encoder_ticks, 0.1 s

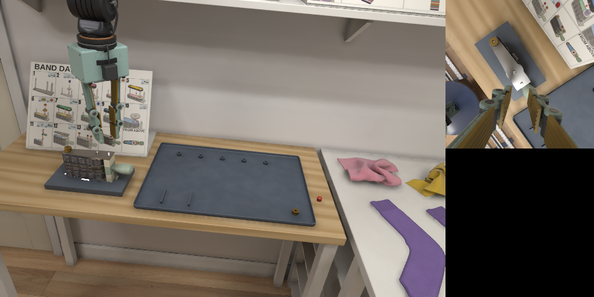R joints 5 23 113 2 44 126, 685 -56 188, 1 2 -100, 74 -67 -1, 34. Torso joints 23. Base. Camera -104 -395 644, 86 1 -52, 6 -100 8
2109,2310,3331,2065,2548,3477,34,23,0,0,2048

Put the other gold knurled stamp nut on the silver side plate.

2157,2319,3334,2046,2537,3284,34,23,0,0,2048
